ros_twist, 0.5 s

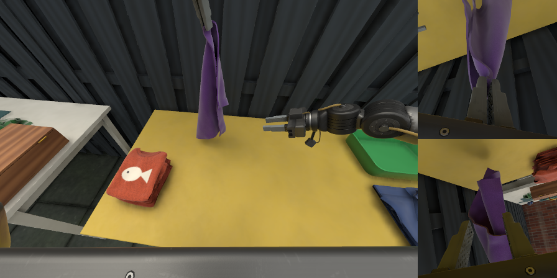R 520 -230 1044, 39 79 -47, -90 44 0, 40. L 614 5 1332, 30 -27 -92, 71 71 2, 4. Base. Camera 128 0 1418, 65 0 -76, 0 -100 0

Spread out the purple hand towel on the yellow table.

right_twist: {linear: {x: 0.005, y: 0.024, z: 0.030}, angular: {x: 0.00, y: 0.01, z: -0.24}}
right_gripper: {position: 0.040}
left_twist: {linear: {x: 0.026, y: -0.013, z: 0.010}, angular: {x: -0.18, y: 0.15, z: 0.53}}
left_gripper: {position: 0.000}
cmd_vel: {linear: {x: 0.000, y: 0.000}, angular: {z: 0.000}}
